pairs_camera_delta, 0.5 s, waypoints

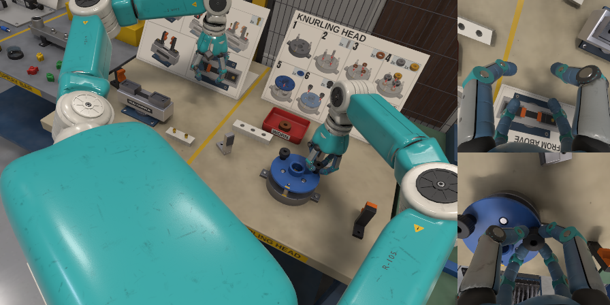R 226 32 832, -13 69 71, 49 67 -56, 21, tips 0 -17 123, 17 0 123, 0 17 123, -17 0 123. L -55 -227 944, -12 68 72, -76 40 -51, 59, tips 0 36 123, 36 0 123, 0 -36 123, -37 0 123. Base. Camera 681, 13 -69 -72

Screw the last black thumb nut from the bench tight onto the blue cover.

R: position x=+0 y=-1 z=+0 rotation rx=+5.6 ry=-30.3 rz=-31.5 grip=+11 thumb thumb_x=+0 thumb_y=-6 thumb_z=+0 index index_x=+7 index_y=+0 index_z=+0 middle middle_x=+0 middle_y=+6 middle_z=+0 ring ring_x=-6 ring_y=+0 ring_z=+0 | L: position x=+0 y=+0 z=+0 grip=+1 thumb thumb_x=+0 thumb_y=-1 thumb_z=+0 index index_x=+0 index_y=+0 index_z=+0 middle middle_x=+0 middle_y=+0 middle_z=+0 ring ring_x=+0 ring_y=+0 ring_z=+0 | base forward=+0 left=+0 turn_left=+0.0
